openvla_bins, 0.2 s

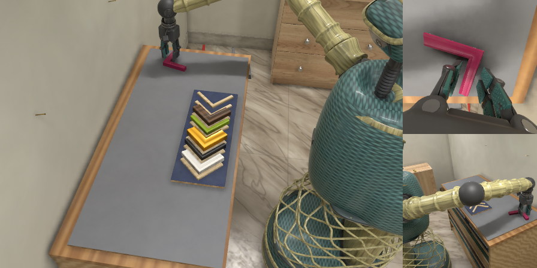R -143 -375 1766, -1 67 74, -91 -32 28, 43. Base. Camera 1102, 0 -67 -74

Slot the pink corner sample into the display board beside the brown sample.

128 131 131 128 128 128 99 128 128 128
